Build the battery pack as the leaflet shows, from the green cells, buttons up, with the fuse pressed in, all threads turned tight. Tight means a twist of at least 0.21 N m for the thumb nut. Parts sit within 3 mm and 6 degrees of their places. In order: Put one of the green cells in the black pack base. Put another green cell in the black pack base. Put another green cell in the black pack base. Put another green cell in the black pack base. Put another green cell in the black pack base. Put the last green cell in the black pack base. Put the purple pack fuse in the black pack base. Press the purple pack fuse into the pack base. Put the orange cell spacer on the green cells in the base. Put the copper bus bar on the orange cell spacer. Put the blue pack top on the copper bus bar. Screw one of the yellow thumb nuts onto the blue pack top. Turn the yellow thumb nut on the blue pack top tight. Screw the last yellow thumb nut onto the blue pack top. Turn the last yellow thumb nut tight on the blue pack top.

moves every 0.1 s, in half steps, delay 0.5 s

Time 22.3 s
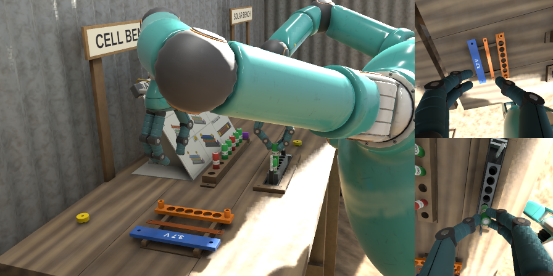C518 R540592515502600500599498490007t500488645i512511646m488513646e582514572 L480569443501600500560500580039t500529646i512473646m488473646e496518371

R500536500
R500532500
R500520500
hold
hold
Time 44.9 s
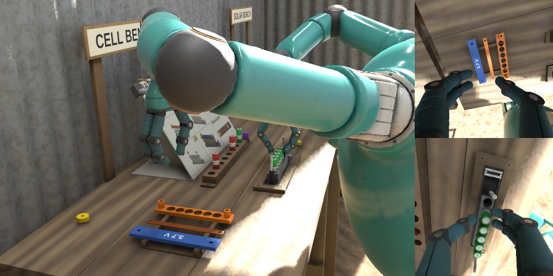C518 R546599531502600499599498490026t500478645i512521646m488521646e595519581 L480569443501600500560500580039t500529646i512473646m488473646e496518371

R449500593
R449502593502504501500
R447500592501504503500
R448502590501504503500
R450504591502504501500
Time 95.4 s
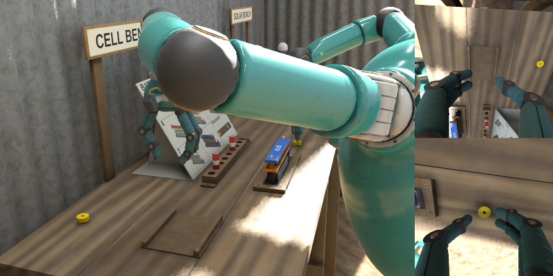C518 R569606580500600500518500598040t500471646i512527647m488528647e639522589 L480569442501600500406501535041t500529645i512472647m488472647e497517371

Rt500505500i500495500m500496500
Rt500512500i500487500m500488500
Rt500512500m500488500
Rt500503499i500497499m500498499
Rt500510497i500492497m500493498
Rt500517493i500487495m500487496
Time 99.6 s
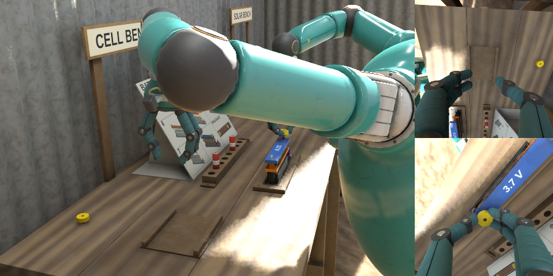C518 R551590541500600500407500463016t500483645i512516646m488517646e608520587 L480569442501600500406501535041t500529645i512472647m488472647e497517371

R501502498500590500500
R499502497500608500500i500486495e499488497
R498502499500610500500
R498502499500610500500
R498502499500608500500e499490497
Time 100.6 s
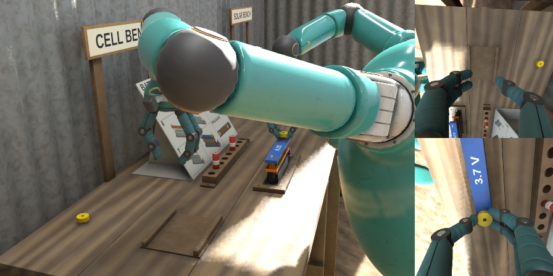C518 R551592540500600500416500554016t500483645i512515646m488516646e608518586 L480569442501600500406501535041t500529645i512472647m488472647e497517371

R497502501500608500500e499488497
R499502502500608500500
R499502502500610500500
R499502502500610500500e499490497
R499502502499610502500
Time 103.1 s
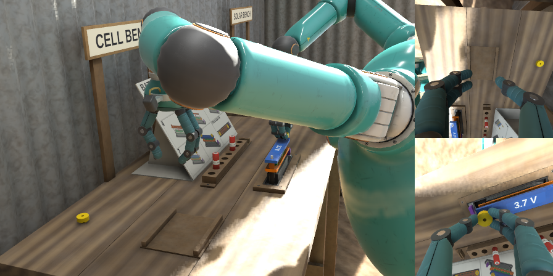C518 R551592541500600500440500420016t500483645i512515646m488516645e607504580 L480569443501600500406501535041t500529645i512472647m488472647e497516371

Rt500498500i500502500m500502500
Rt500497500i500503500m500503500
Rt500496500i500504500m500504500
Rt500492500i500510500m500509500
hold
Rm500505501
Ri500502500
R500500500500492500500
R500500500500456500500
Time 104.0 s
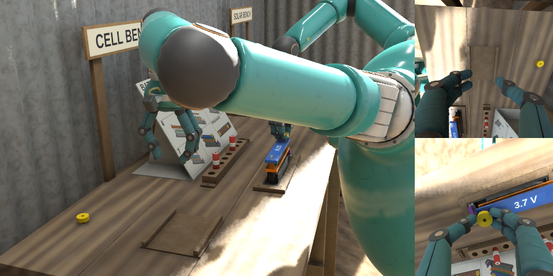C518 R551592541500600500439500421024t500478645i512519646m488520646e607504580 L480569443501600500406501535041t500529645i512472647m488472647e497517371

R499498502500418500500e501506503
R499498502500400500500
R499498502500396500500
R500500500500396500500e498512503
R497498501500396500500
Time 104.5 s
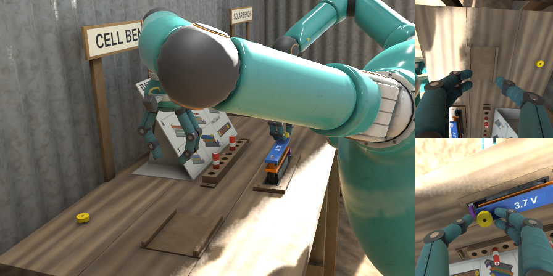C518 R551592541500600500441500419038t500472645i512527646m488527647e607504580 L480569443501600500406501535041t500529645i512472647m488472647e497516371

R497498501500396500500
R500498500500396500500e501508503
R500498500500396500500
R498498499500396500500
R498500499502396501500
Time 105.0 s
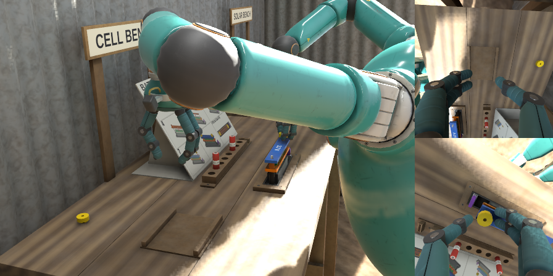C518 R551592541500600500525500403038t500472645i512527646m488527647e608507582 L480569443501600500406501535041t500529645i512472647m488472647e497516371

R498502499502396501500e497506501
R498500499501396498500
R499500497501396498500
R501500498500394500500
R500500500500394500500e502508504
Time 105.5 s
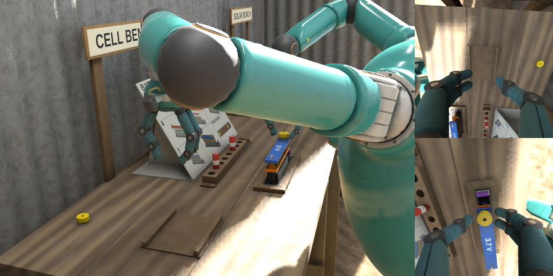C518 R551591541500600500594500467038t500472645i512527646m488527647e608510583 L480569443501600500406501535041t500529645i512472647m488472647e497516371

R500500500500396500500
R501500498500396500500
R503502499500396500500e501510503
R501500498500396500500
R501498498501396498500
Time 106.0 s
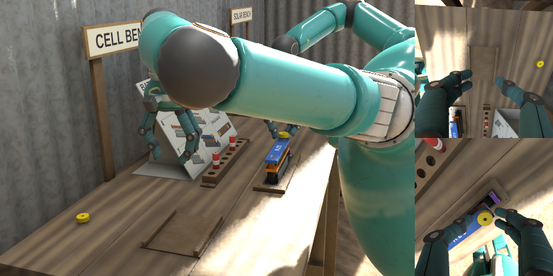C518 R550591541499600500580500560038t500472645i512527646m488527647e608513584 L480569442501600500406501535041t500529645i512472647m488472647e497516371

R502498501501396498500e501506503
R502502501500396500500
R502502501500396500500
R502502501500396500500e500504500
R502502501501396498500
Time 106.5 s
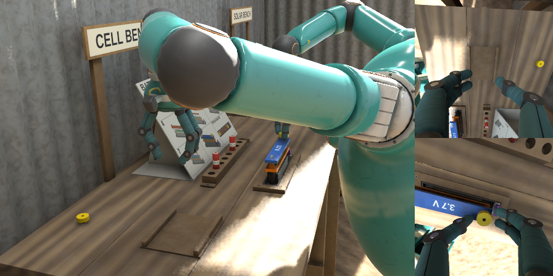C518 R551592540499600500494500600038t500472645i512527646m488527647e608516585 L480569443501600500406501535041t500529645i512472647m488472647e497517371

R500500500500396500500
R500504500498396499500
R501502503500396500500e499510502
R501500503500402500500
R502500501500440500500
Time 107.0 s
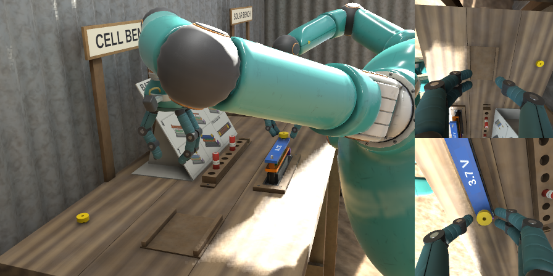C518 R551592541500600500414500551038t500472645i512527646m488527647e608518586 L480569443501600500406501535041t500529645i512472647m488472647e497516371

R500500500500478500500
hold
hold
Rt500504500i500496500m500495500 L500500500
Rt500511500i500488500m500488500
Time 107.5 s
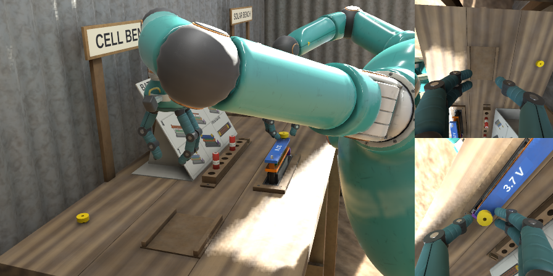C518 R551592541500600499409500459038t500472645i512527646m488527647e608521587 L480569443501600500406501535041t500529645i512472647m488472647e497516371

Rt500511500m500488500
Rt500502499i500498499m500497499
Rt500508497i500494498m500493497
Rt500516493i500488495m500487495
R500500500500508500500t500521491i500484494m500484494
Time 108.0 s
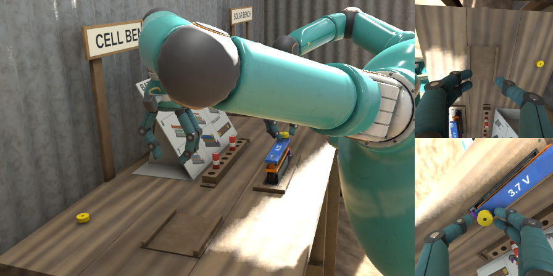C518 R551592541500600500413500450034t500474645i512525646m488525647e608521587 L480569442501600500406501535041t500529645i512472647m488472647e497516371

R500500500500544500500t500519492e499492497
R500498500500582500500
R501498498500600500500i500486495
R501500498500604500500m500484494e501490498
R498500499500606500500
R498498499500606500500
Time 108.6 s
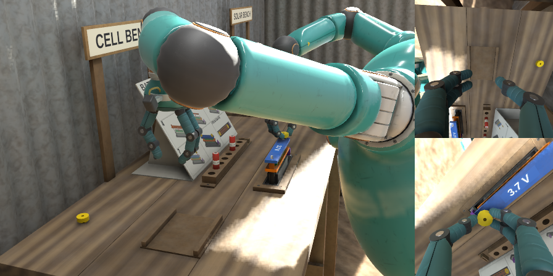C518 R551592541500600499410500456018t500482644i512517646m488517646e608521587 L480569443501600500406501535041t500529645i512472647m488472647e497516371

R498498499500606500500e499486495
R498500499500604500500
R498500499500604500500
R500502500500604500500
R498500499500606500500e501488498
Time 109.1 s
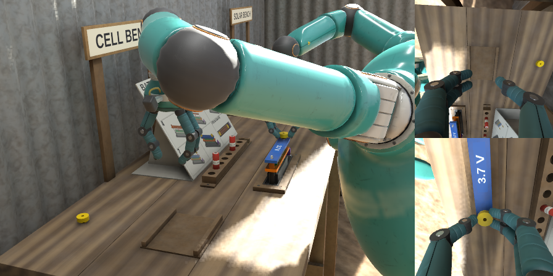C518 R551592541500600499412500547018t500482644i512517646m488517646e608519586 L480569443501600500406501535041t500529645i512472647m488472647e497517371

R498500499500606500500
R498500499500604500500
R499500502500604500500e499486495
R499500502500604500500
R499500502500604500500
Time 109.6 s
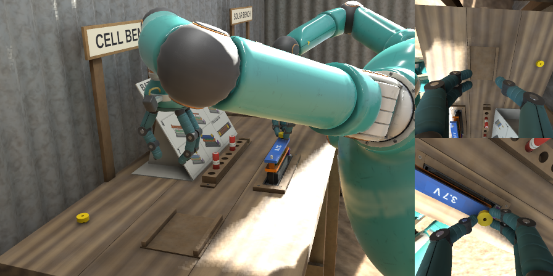C518 R551592540500600500489500599018t500482644i512517646m488517646e608517586 L480569443501600500406501535041t500529645i512472647m488472647e497516371

R499500502500606500500
R499500502500606500500e498484496
R499500502502604501500
R499500502502604501500
R501500503499604502500
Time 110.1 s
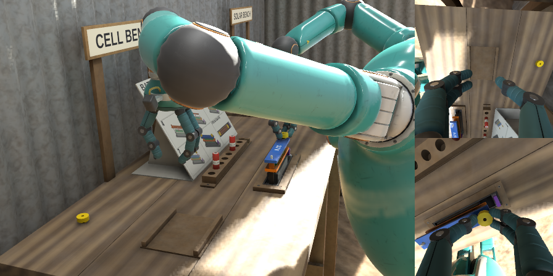C518 R550592541500600500577500564018t500482644i512517646m488517646e607513584 L480569442501600500406501535041t500529645i512472647m488472647e497516371

R501500503499606502500e503488495
R502500501500606500500
R502500501500604500500
R502500501500604500500
R502500501500604500500e500484493
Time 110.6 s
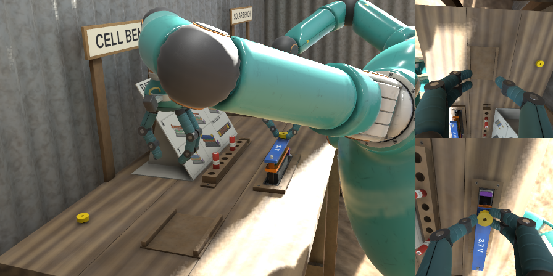C518 R550592541500600501596500472018t500482644i512517646m488517646e607511583 L480569442501600500406501535041t500529645i512472647m488472647e497516371

R502500501500604500500
R502500501500606500500
R503500499500606500500
R503500499500598500500e500486493
R500500500500560500500
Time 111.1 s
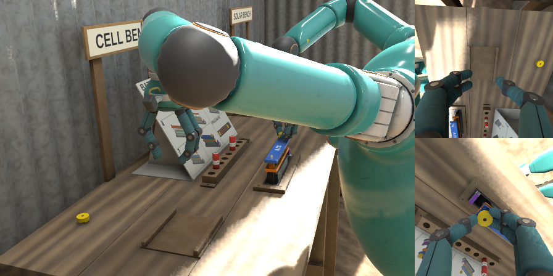C518 R551592541500600500529500404018t500482644i512517646m488517646e607509582 L480569443501600500406501535041t500529645i512472647m488472647e497516371

R500500500500522500500
hold
hold
Rt500514494i500489496m500489496
Rt500505499i500496499m500496499
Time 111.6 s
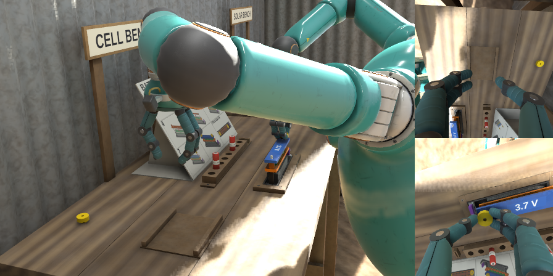C518 R551592541500600500441500419018t500482644i512517646m488517646e607505581 L480569443501600500406501535041t500529645i512472647m488472647e497516371

Rt500499500i500501500m500501500
Rt500498500i500502500m500502500
Rt500497500i500503500m500503500
Rt500496500i500504500m500504500
Rt500493500i500507500m500507500
Rt500495500
hold
Rt500498500
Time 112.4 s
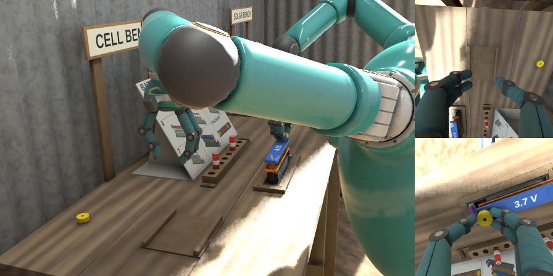C518 R551592541500600500438500421022t500479645i512519646m488519646e607504580 L480569443501600500406501535041t500529645i512472647m488472647e497516371

R500500500500492500500i500501500m500501500
R500500500500456500500
R500498500500418500500
R499498502500400500500e501506503
R497498501500396500500
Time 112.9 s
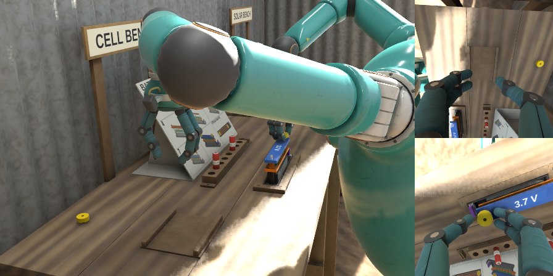C518 R551592541500600500438500421036t500473645i512526646m488526646e607504580 L480569443501600500406501535041t500529645i512472647m488472647e497516371

R497498498500396500500
R498498499500396500500
R497496501500396500500
R500498500500396500500e499508502
R499500497500396500500
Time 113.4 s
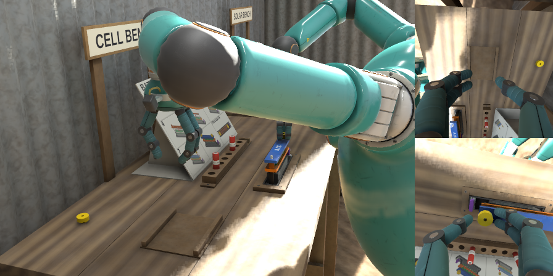C518 R551592542500600500495500400038t500472645i512526646m488527646e607506581 L480569443501600500406501535041t500529645i512472647m488472647e497516371

R499500497500394500500
R500500500500394500500e501508503
R500500500500396500500
R499498497500396500500
R502500497500396500500
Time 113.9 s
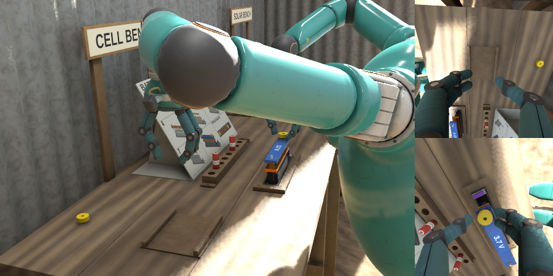C518 R550592541500600500580500440038t500472645i512526646m488527646e607509583 L480569443501600500406501535041t500529645i512472647m488472647e497516371

R501500498500396500500e501506503
R501500498500396500500
R501500498500396500500
R503502499500396500500e502508504
R502500501500396500500
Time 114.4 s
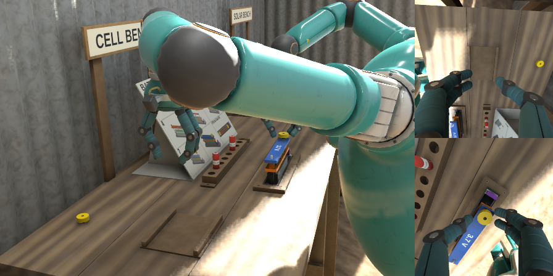C518 R550591541500600500594500533038t500472645i512526646m488527646e607512584 L480569443501600500406501535041t500529645i512472647m488472647e497516371

R502498501500396500500
R502500501500396500500e504508505
R502500501500394500500
R502500501500394500500
R502500501500396500500e502504501
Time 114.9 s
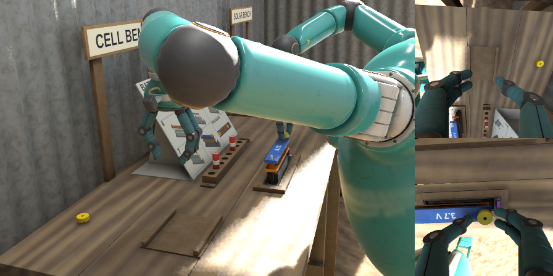C518 R551591540500600500525500597038t500472645i512526646m488527646e608515585 L480569443501600500406501535041t500529645i512472647m488472647e497516371

R502502501500396500500
R499502502500396500500
R501506503501396498500
R499500502500396500500e499506502
R500500500500396500500
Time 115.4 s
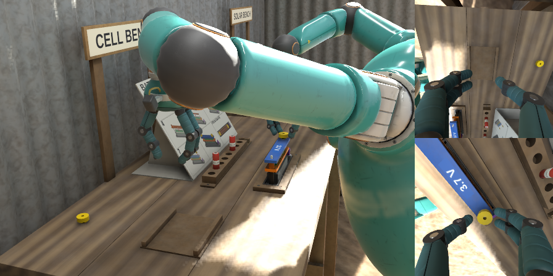C518 R551591541500600499433500574038t500472645i512526646m488527646e608518586 L480569443501600500406501535041t500529645i512472647m488472647e497516371

R500502500500402500500
R499500502500438500500
hold
R500500500
hold
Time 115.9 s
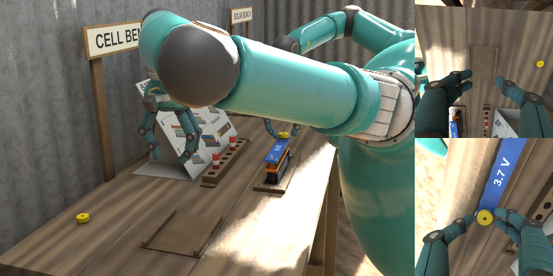C518 R551592541500600499401500486038t500472645i512526646m488527646e608520587 L480569443501600500406501535041t500529645i512472647m488472647e497516371

Rt500503500i500497500m500496500
Rt500511500i500489500m500489500
Rm500489500
Rt500504500i500497500m500499500
Rt500503499i500497499m500497499
Rt500509496i500493497m500492497
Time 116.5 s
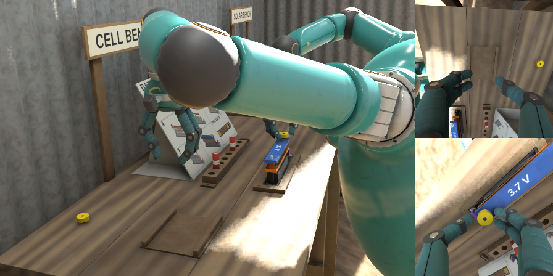C518 R551592541500600500413500451037t500472645i512526646m488527646e608521587 L480569442501600500406501535041t500529645i512472647m488472647e497516371

R500500500500506500500t500510496i500492497
R500500500500542500500t500507498i500494498m500494498e498492496
R501500498500582500500t500508497i500493498m500493498
R501498498500602500500t500510496i500491497m500492497
R501500498500604500500e501490498
R501500498500604500500t500512496i500490497m500490497
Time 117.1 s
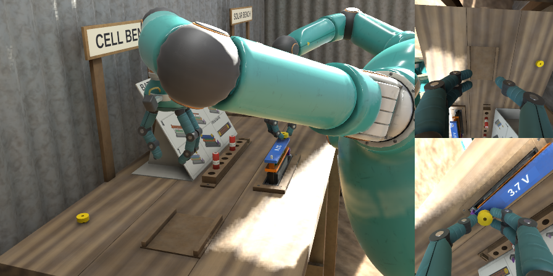C518 R551592541500600500413500451020t500482644i512519646m488518646e608521587 L480569443501600500406501535041t500529645i512472647m488472647e497516371

R501498498500604500500
R498498499500604500500e499486495
R498500499500606500500
R498500499502606501500
R500502500500604500500
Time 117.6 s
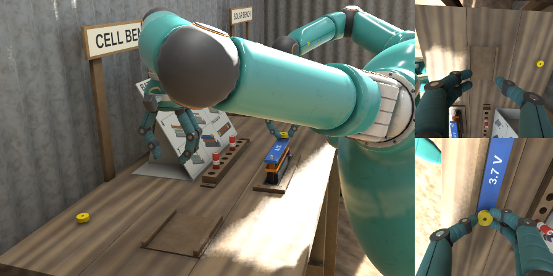C518 R551592541500600499402501519018t500482644i512518645m488517646e608520587 L480569443501600500406501535041t500529645i512472647m488472647e497517371

R498500499499604502500e500486496
R498500499500604500500
R500500500500604500500
R499500502500604500500
R499500502500604500500e497486493
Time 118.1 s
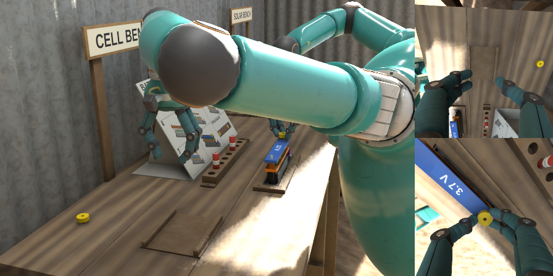C518 R551592540500600500462500592017t500483644i512517646m488517646e608517586 L480569442501600500406501535041t500529645i512472647m488472647e497516371

R499500502500606500500
R499500502500606500500
R499500502500604500500
R499500502502604501500e498488496
R499500502502604501500
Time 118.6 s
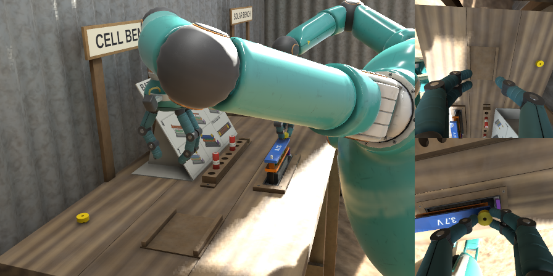C518 R551592540500600500555500584017t500482645i512517646m488516646e608515585 L480569443501600500406501535041t500529645i512472647m488472647e497516371

R501500503500604500500
R501500503499604502500e501490494
R502500501500606500500
R502500501500606500500t500513495i500490497m500490497
R502500501500604500500t500512495i500491497e500484493
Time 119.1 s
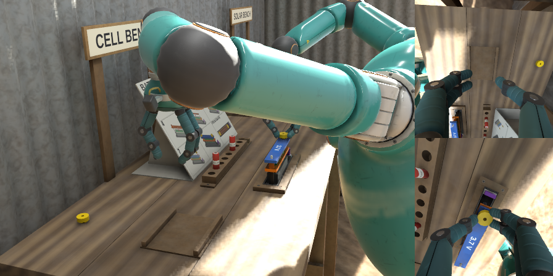C518 R550592541500600500600500500017t500482645i512517646m488516646e607512584 L480569443501600500406501535041t500529645i512472647m488472647e497516371

R502500501500604500500
R502500501500604500500
R502500501500604500500
R503502499500604500500e500484493
R503502499500598500500
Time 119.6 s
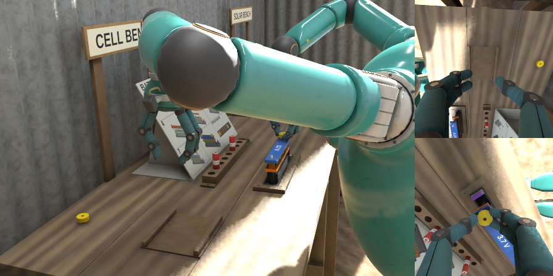C518 R551592541500600501556501417017t500483644i512517646m488516646e607510583 L480569443501600500406501535041t500529645i512472647m488472647e497517371

R501500498500562500500t500512495i500490497m500489496
R500500500500522500500m500490496
Rt500514494i500489496m500489495
Rt500512496i500491497m500490497
Rt500509497i500493498m500493498
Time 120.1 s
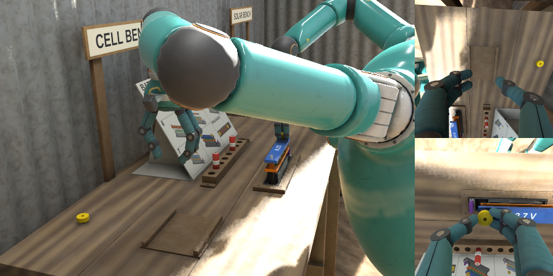C518 R551592541501600500463500407017t500483644i512517646m488517646e607506581 L480569443501600500406501535041t500529645i512472647m488472647e497516371

Rt500503499i500498499m500498499
Rt500499500i500501500m500501500
Rt500498500i500502500m500502500
Rt500497500i500503500m500503500
Rt500496500i500504500m500504500
Rt500493500i500508500m500509500
Rm500507500
Rt500495500i500504500
hold
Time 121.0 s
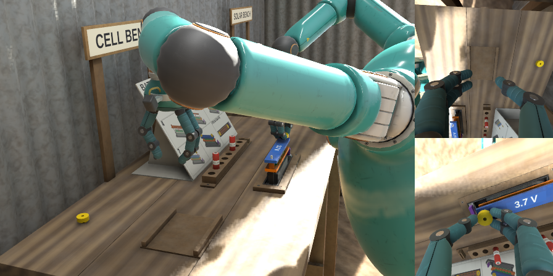C518 R551592541501600500439500421021t500481645i512519646m488518646e607505581 L480569443501600500406501535041t500529645i512472647m488472647e497516371

R500500500500492500500
R500500500500456500500
R500500500500418500500
R500498500500400500500
R497498501500396500500e500510504
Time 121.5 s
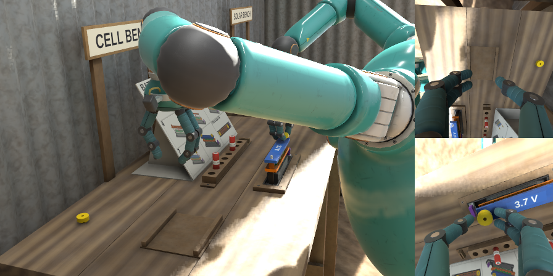C518 R551592541501600500439500421036t500473645i512527646m488526646e607505581 L480569443501600500406501535041t500529645i512472647m488472647e497516371

R497498501500396500500
R498498499500396500500
R498500499500396500500e501506503
R498498499500396500500
R498498499501396498500
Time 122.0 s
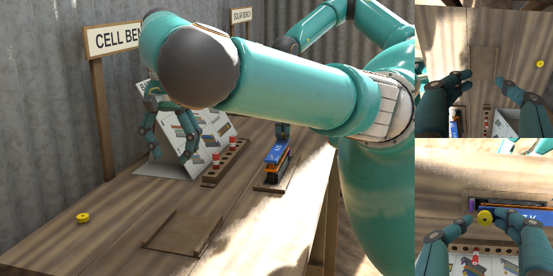C518 R551592541500600500486500401038t500472645i512527646m488527646e607507582 L480569443501600500406501535041t500529645i512472647m488472647e497516371

R499500497500396500500
R501500498500396500500e501508503
R501500498500396500500
R499500497500396500500
R501502498500396500500e501512505
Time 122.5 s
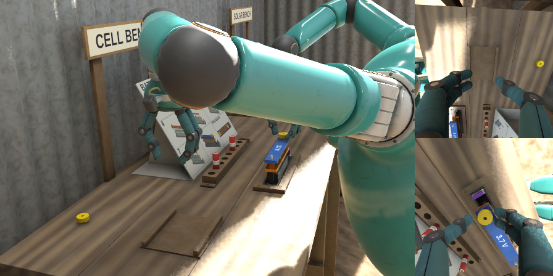C518 R550592541500600500574500433038t500472645i512527646m488527646e607509583 L480569443501600500406501535041t500529645i512472647m488472647e497516371

R500500500500394500500
R501498498500394500500e501508503
R501498498500396500500
R503500499500396500500
R502502501500396500500e502508504
